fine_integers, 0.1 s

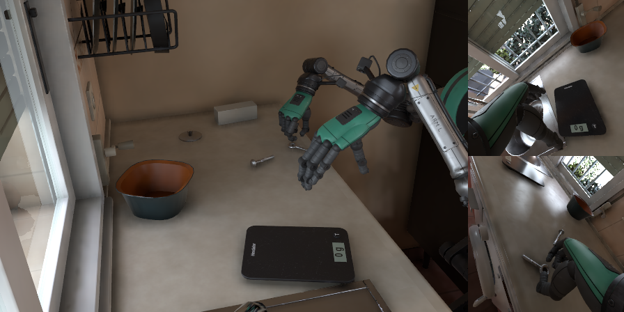R 478 -433 927, 0 0 -100, 81 59 0, 12, tips 18 27 106, 18 65 108, 7 44 74, -10 40 66, -21 39 60. L 584 74 1112, 0 0 -100, -100 0 0, 96, tips 15 12 123, 21 -106 124, 4 -106 125, -13 -107 122, -28 -104 102. Camera 902 776 1557, -16 -87 -47, -98 21 -5
47762,-43319,92691,-14259,-27986,26,1216,1753,2699,10629,1754,6474,10776,651,4356,7430,-991,4009,6639,-2074,3878,5978,58420,7409,111178,22230,-22196,3,9600,1512,1198,12309,2107,-10566,12423,399,-10620,12530,-1252,-10689,12154,-2808,-10443,10218

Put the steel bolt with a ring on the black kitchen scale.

47895,-41969,90348,-14323,-27950,15,1123,1780,2874,10600,1762,6531,10734,645,4371,7378,-999,4014,6695,-2032,3884,5906,58448,7413,111164,22228,-22197,3,9600,1512,1198,12309,2107,-10566,12423,399,-10620,12529,-1252,-10689,12154,-2808,-10443,10218
